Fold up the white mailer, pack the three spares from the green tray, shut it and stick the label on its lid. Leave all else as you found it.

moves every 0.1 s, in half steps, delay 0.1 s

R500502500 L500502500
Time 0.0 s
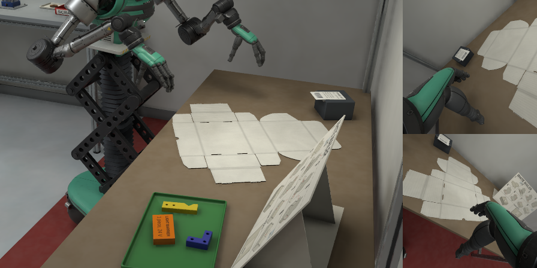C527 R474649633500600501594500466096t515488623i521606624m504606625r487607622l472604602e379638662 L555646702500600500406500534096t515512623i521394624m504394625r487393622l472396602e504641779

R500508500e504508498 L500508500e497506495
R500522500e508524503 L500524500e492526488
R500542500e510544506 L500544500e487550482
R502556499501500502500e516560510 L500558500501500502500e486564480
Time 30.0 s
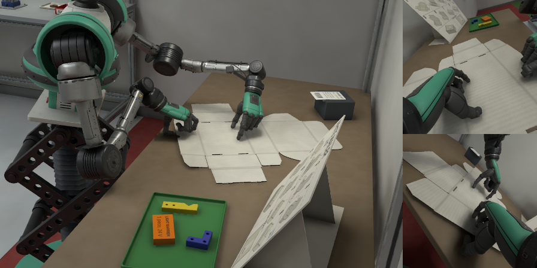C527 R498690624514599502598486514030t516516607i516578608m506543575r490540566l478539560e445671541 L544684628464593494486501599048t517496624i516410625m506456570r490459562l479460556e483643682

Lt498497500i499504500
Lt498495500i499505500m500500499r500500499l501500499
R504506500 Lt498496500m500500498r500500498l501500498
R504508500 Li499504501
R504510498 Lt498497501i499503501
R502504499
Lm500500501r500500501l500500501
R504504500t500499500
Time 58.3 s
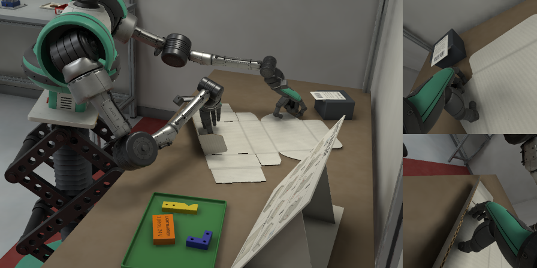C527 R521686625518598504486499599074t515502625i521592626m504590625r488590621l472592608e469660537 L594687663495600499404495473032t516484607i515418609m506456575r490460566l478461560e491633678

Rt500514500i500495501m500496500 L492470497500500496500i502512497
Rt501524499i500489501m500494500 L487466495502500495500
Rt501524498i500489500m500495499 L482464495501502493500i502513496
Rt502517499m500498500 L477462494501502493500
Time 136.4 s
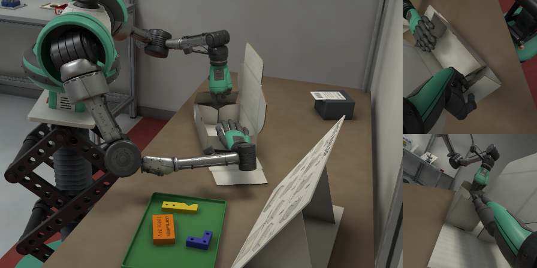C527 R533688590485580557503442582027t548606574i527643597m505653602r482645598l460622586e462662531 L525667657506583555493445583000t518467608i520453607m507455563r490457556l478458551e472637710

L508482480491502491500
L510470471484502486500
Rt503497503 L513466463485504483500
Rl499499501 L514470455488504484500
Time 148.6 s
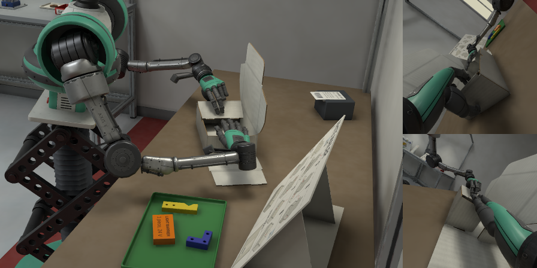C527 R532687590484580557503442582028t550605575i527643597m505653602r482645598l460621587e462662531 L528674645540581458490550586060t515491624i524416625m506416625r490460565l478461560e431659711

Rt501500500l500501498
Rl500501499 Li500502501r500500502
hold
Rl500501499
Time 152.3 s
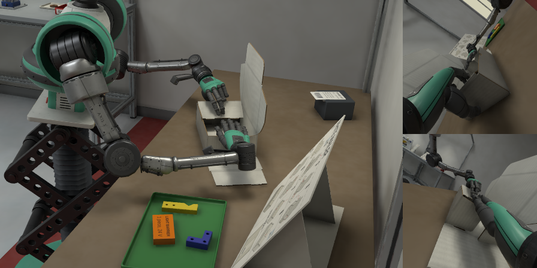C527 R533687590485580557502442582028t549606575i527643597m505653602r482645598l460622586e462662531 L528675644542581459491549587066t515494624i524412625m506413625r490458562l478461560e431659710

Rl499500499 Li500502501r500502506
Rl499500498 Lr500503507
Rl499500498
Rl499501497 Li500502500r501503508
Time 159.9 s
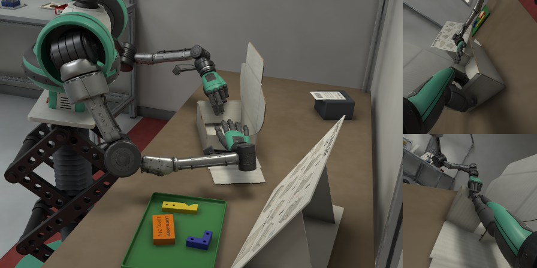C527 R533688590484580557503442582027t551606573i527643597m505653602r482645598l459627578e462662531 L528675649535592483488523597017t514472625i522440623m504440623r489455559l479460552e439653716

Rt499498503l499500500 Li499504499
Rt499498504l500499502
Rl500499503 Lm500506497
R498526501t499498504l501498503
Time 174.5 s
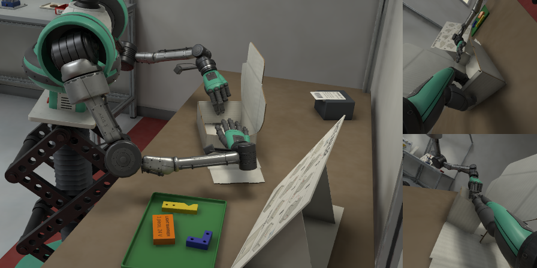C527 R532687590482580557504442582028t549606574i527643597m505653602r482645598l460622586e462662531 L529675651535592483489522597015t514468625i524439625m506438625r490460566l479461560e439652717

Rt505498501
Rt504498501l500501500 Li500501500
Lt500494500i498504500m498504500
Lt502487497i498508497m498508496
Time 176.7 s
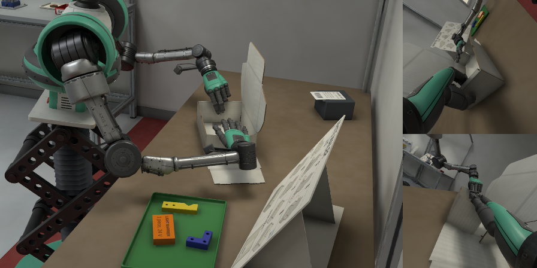C527 R532687590482580557504443582029t556604574i527643597m505653602r482645598l460623585e462662531 L529676651535592483489522597008t514464624i521442623m505441623r490460566l479461560e439652717

L499520498
Rl500501498 L499524498
Rl500500499 L500530496
L500534496
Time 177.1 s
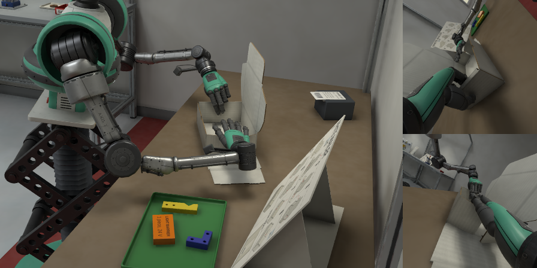C527 R532687590482580557504442582029t556604574i527643597m505653602r482645598l460623582e462662531 L529676651536591482489523597006t514464624i521444623m505442623r490459566l479461560e438653716

Rl500500501 L498536496
L498538496t502492498
Rl500500502 L498538496
L499538498
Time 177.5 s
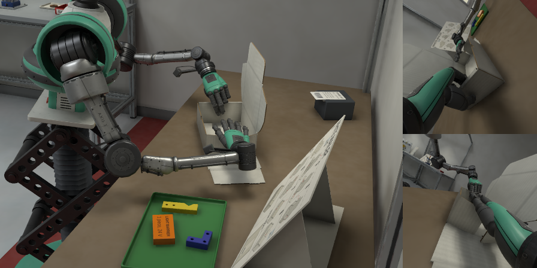C527 R532687590482580557504442582029t555604574i527643597m505653602r482645598l460623583e462662531 L529677650538591482490523597007t514465624i521444623m505443622r490459565l479461560e438653716

Li500502499r500501501
Rl500499501
Rt500499500l501499502
hold
hold
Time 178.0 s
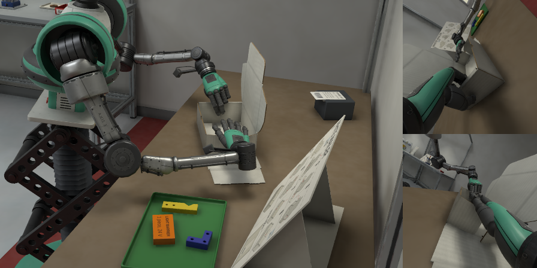C527 R532687590482580557504442582029t555604574i527643597m505653602r482645598l460623584e462662531 L530677650538591482490523597007t514466624i521445622m505443622r490458565l479461560e438653716

Rt502499501l500500501
Rt504498501 L499536498
L499534498
Rt502499500l500498503
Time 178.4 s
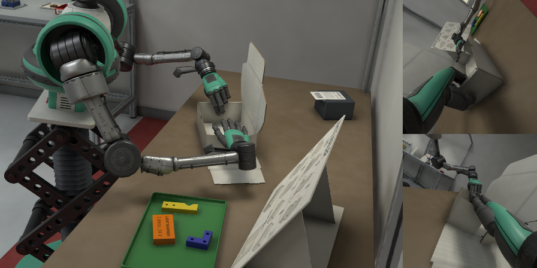C527 R532687590482580557504442582030t556603575i527643597m505653602r482645598l460623585e462662531 L530677650538591482490523597007t514466624i521445622m505443622r490458565l479461560e438653716

Rt498501500l500497503
Rt497502500
hold
Rl500501498
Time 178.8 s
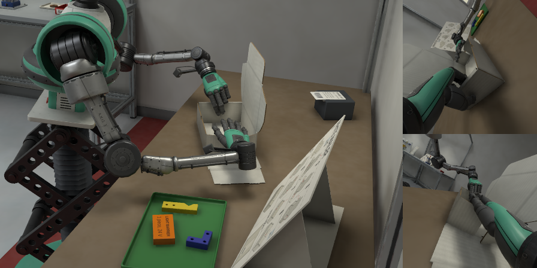C527 R532687590482580557504442582030t556603574i527643597m505653602r482645598l461621588e462662531 L530677650538591482490523597007t514466624i521445622m505443622r490458565l479461560e438653716

Rl499502498
Rt501500500l499503496
hold
R505500497499504498500l500501498
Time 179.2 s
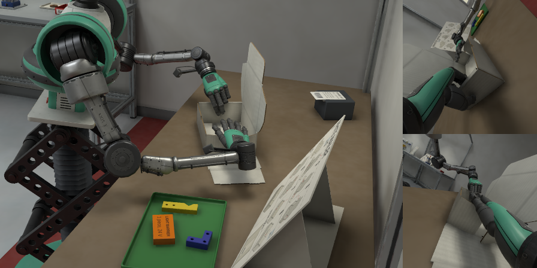C527 R532687590482580557504442582029t556604574i527643597m505653602r482645598l460623585e462662531 L530677650538591482490523597007t514466624i521445622m505443622r490458565l479461560e438653716

R505490493498508492500t499500500
R507472483497514484500l500500501
R509458473496520478500t499500500
R517452452486514480500l501499502
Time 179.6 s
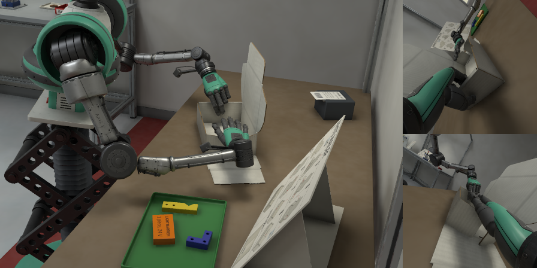C527 R532684589489582557505444582030t556604574i527643597m505653602r482645598l460624583e459663529 L530677650538591482490523597007t514466624i521445622m505443622r490458565l479461560e438653716

R523456429472500489500l500499500
R531460409461490497500l500501499
R531468400453486500500l500500499
R528484402453484500500l500499501
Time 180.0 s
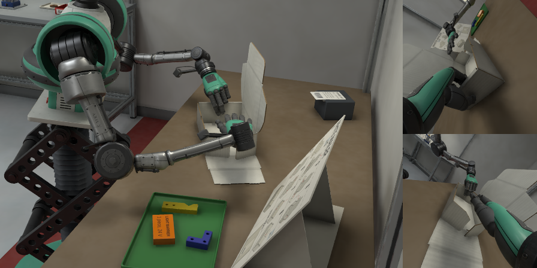C527 R536675575499590543502457590030t555604574i527643597m505653602r482645598l460623584e460658520 L530677650538591482490523597007t514466624i521445622m505443622r490458565l479461560e438653716

R521504412458484500500
R516516432469488500500
R509516455478490500500
R506512477488494499500
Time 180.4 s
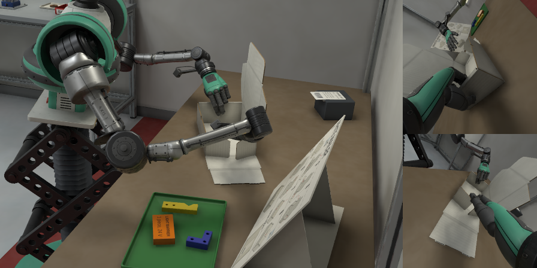C527 R540673557497599516493484598030t555604574i527643597m505653602r482645598l460622585e468648514 L530677650538591482490523597007t514466624i521445622m505443622r490458565l479461560e438653716

hold
hold
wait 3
Rt506496502i499497503m499497503
Rt521476515i495488513m499471519r500487511l500497503
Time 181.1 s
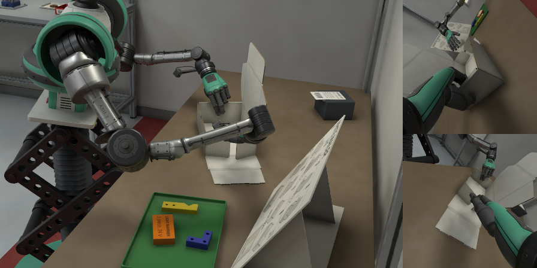C527 R540674553497599511490489599030t555604574i527643597m505653602r482645598l460622585e469647513 L530677650538591482490523597007t514466624i521445622m505443622r490458565l479461560e438653716

Rt519447533i491475521m499419517r503442523l503476516
Rt493420545i490468522m501399480r506405497l513434511
Rt448409536i493474515m502426455r507414457l518422478
Rt447434518i497485507m502469459r505454447l513444460
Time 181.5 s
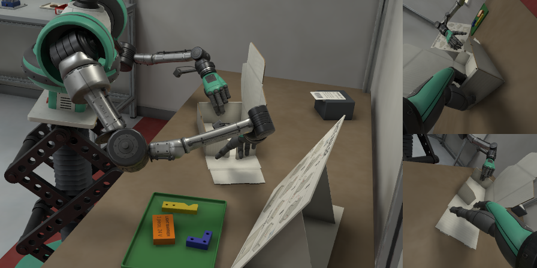C527 R540674553497599511490489599030t569541614i517615619m505557607r486565612l470576603e469647513 L530677650538591482490523597007t514466624i521445622m505443622r490458565l479461560e438653716

Rt461464503m501494484l508482465
Rt486484497m501498493l504499486
Rt491499500i500498501l501500495
R504510500t494508500i500494502l501500497
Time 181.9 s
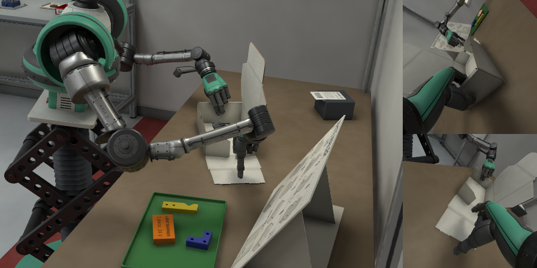C527 R540674553497599511490489599070t520490624i515606624m506544576r490540567l478539562e469647513 L530677650538591482490523597007t514466624i521445622m505443622r490458565l479461560e438653716

R504514500t496510501i500489502
R504518498t499511499i500488501
R504520498t500509495i500491499
R503526496t500511489i500496498
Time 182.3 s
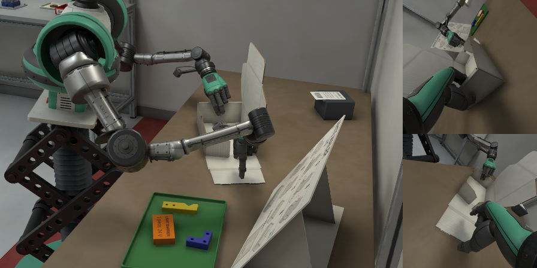C527 R540676553497599511490489599051t516502624i515592627m506543574r490540566l478539560e469647513 L530677650538591482490523597007t514466624i521445622m505443622r490458565l479461560e438653716

R505532496t500512484i500494491
R505534496t500506489i500489483
R503534496t500504493i501490484
R502534499t500505497i500498502m500500499r500500499
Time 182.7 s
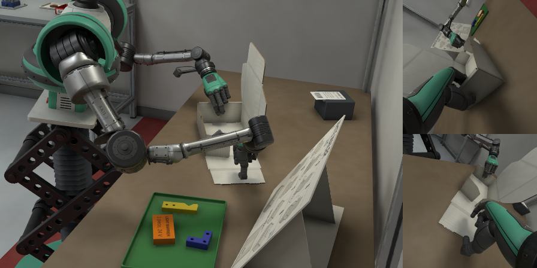C527 R540682552497599511490489599032t516514609i515580613m506543574r490540566l478539560e468648514 L530677650538591482490523597007t514466624i521445622m505443622r490458565l479461560e438653716

R504532498t500500499i500504505m499500500
R504528500t499500501i500498498
R504522500t500505500i502489489m500500498r500500498l501501498
R503520501t500512498i502484489m501500497r500500497l501500497
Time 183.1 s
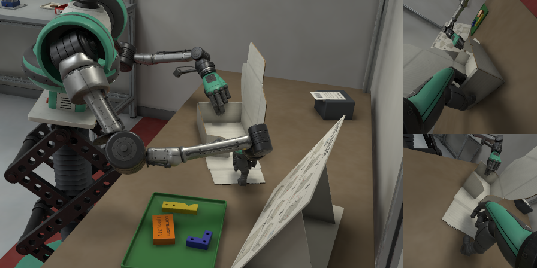C527 R540687552497599511490489599030t516516608i516578612m506543574r490540566l478539559e467649514 L530677650538591482490523597007t514466624i521445622m505443622r490458565l479461560e438653716

R503518501t500498499i499503499m501500500r500500499l501500500
R503514501t500494499i499508501m500500502r500500502l500500502
Rt500492500r500500502l500500502
Rr500500502
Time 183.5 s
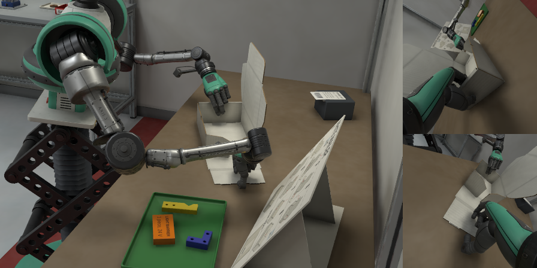C527 R540689552497599511490489599028t516517607i516577608m506543574r490540565l479539559e467650515 L530677650538591482490523597007t514466624i521445622m505443622r490458565l479461560e438653716

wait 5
R502504499
hold
hold
hold
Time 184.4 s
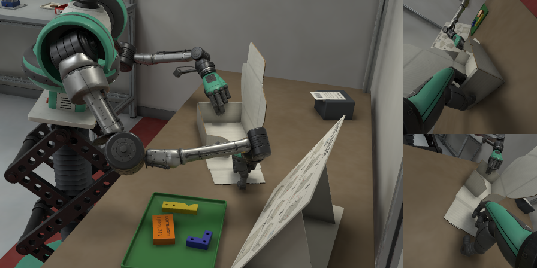C527 R540689552497599510490489599031t516515607i516579607m506544574r490540566l479539559e466650515 L530677650538591482490523597007t514466624i521445622m505443622r490458565l479461560e438653716

R504506500
R504508500
R504510500
R503512501
R503514501
R503514501
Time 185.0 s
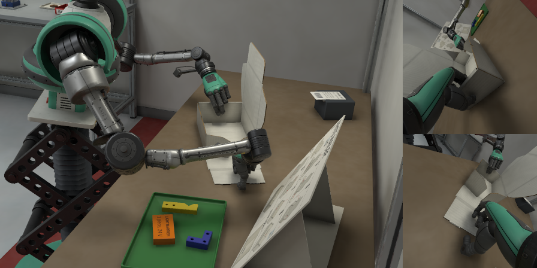C527 R540690552497599511490489599031t516515607i516579607m506544574r490540566l479539559e467650515 L530677650538591482490523597007t514466624i521445622m505443622r490458565l479461560e438653716

R503504501
hold
R504504500
hold
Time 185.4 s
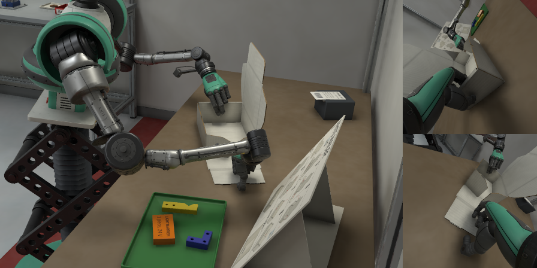C527 R540690552497599510490489599031t516515607i516579607m506544574r490540566l479539559e466650515 L530677650538591482490523597007t514466624i521445622m505443622r490458565l479461560e438653716

hold
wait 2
R504506503
R503506505
R502504508
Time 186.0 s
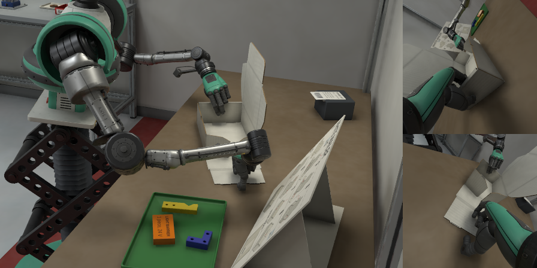C527 R540690552497599511490489599031t516515607i516579607m506544574r490540566l479539559e467650515 L530677650538591482490523597007t514466624i521445622m505443622r490458565l479461560e438653716

R502504508
R504504507
R504506507
R504506507
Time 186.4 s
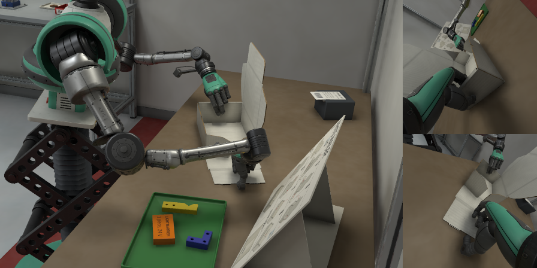C527 R540690554497599510490489599031t516515607i516579607m506544574r490540566l479539559e466650515 L530677650538591482490523597007t514466624i521445622m505443622r490458565l479461560e438653716

R502504508
R502504508
R503504510
R504506509
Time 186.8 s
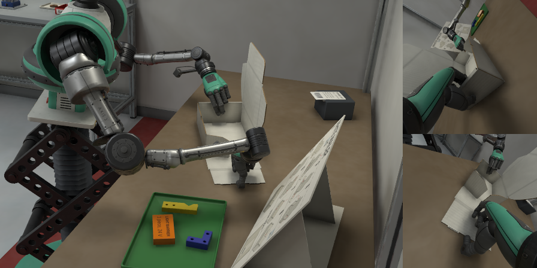C527 R540690555497599510490489599031t516515607i516579607m506544574r490540566l479539559e466651516 L530677650538591482490523597007t514466624i521445622m505443622r490458565l479461560e438653716

R503506510
R504506498
Rt500502499
hold
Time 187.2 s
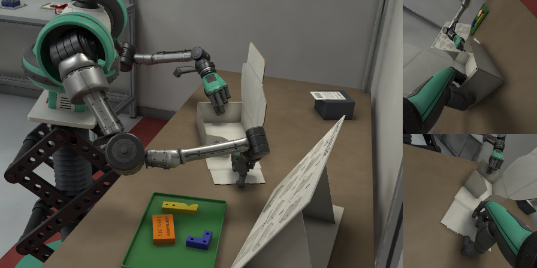C527 R540690555497599510490489599031t516515607i516579607m506544574r490540566l479539559e466651516 L530677650538591482490523597007t514466624i521445622m505443622r490458565l479461560e438653716

hold
Rt500501500
hold
R504506505500500500500
R506506508499500498500
R507508510500500496500
R506508513
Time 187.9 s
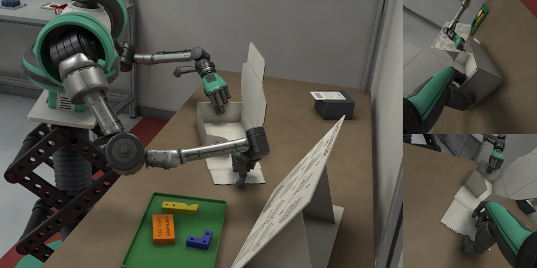C527 R540690555498599510490490599031t517515607i516579607m506544574r490540566l479539559e466651516 L530677650538591482490523597007t514466624i521445622m505443622r490458565l479461560e438653716

R503508512t498502499
R503508512t497502499
R503506510t496503499
R503504510
R503500510t496504499
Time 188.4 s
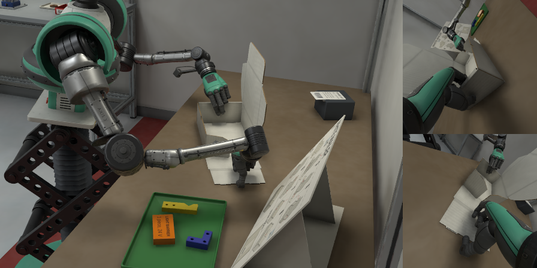C527 R540690556499600510490490599032t517514608i516579607m506544574r490540566l479539559e466651516 L530677650538591483490523597007t514466624i521445622m505443622r490458565l479461560e438653716

R504494509t496504498
R503488512t496505498
R504482513t496505497
R503476516t496506497
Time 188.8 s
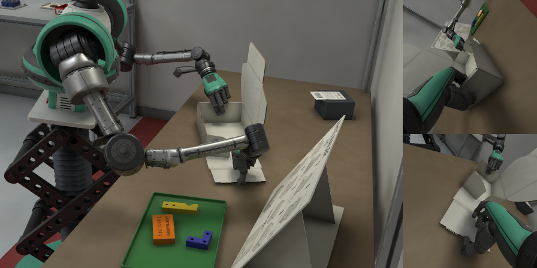C527 R540688556499600510490490599033t516513608i516579607m506544574r490540566l479539559e466651516 L530677650538591483490523597007t514466624i521445622m505443622r490458564l479461560e438653716

R503470521
R501470524
R501472529t498507496
R501474533
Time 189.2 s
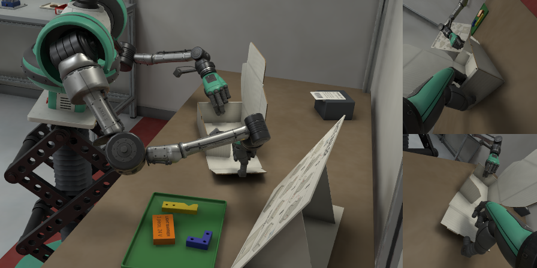C527 R540681558500600510490490599032t515514608i516579607m506544574r490540566l479539559e467650515 L530677650538591483490523597007t514466624i521445622m505444622r490459564l479461560e438653716

R499476538
R499482543
R500488545
R500496542t499502498 L498536496
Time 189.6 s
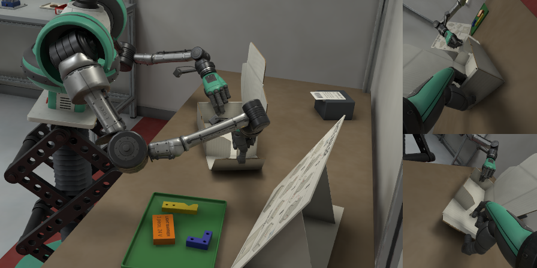C527 R540674563500600510490490599027t515519606i516579607m506544574r490540566l479539559e468649516 L530677650538591483490523597007t514466624i521445622m505443622r490458564l479461560e438653716

R500500536t499500499
R502506526t499498500
Rt500496501
Rt500495501 L497536499
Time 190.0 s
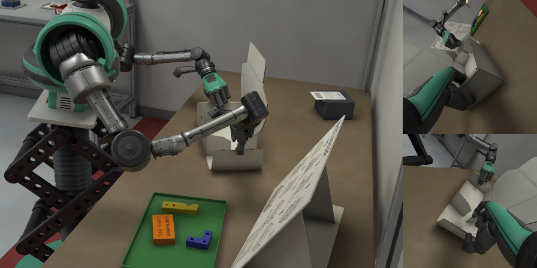C527 R539672569500599510490490599025t515521605i516579607m506544574r490540566l479539559e470650518 L530677650538591482490523597007t514466624i521445622m505443622r490458565l479461560e438653716

Rt500495501
Rt500496501
Rt500496500
Rt500497500
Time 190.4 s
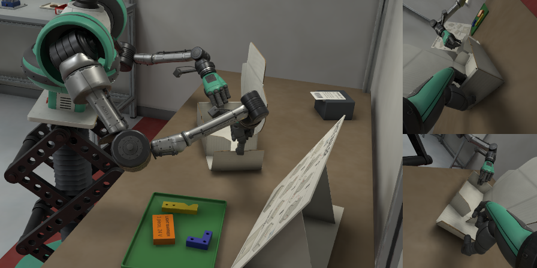C527 R539672569500599510490490599030t515516607i516579607m506544574r490540566l479539559e470650518 L530677650538591482490523597007t514466624i521445622m505443622r490458565l479461560e438653716

R504514503
Rt501498500
R505510497
R505502488
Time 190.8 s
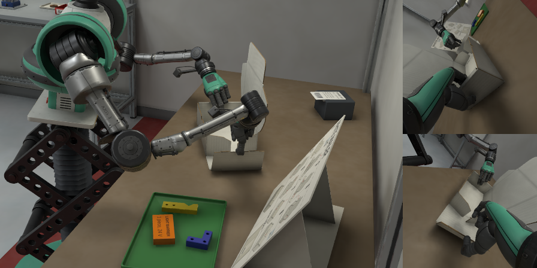C527 R539672569500600510490490599032t515514607i516579607m506544574r490540566l479539559e470650518 L530677650538591482490523597007t514466624i521445622m505443622r490458565l479461560e438653716

R506494475t501500499
R507490463
R508510456t500501500
R509540455
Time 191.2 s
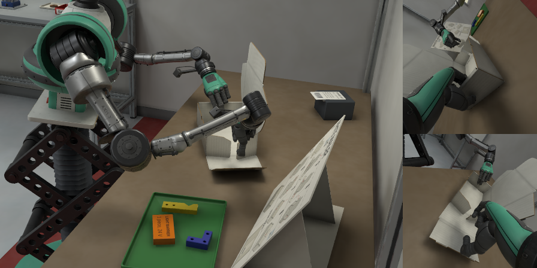C527 R540670564499599511490489599031t516515607i516579607m506544574r490540566l479539559e470649516 L530677650538591482490523597007t514466624i521445622m505443622r490458564l479461560e438653716

R508564454
R511568454
R507560474
R504544503
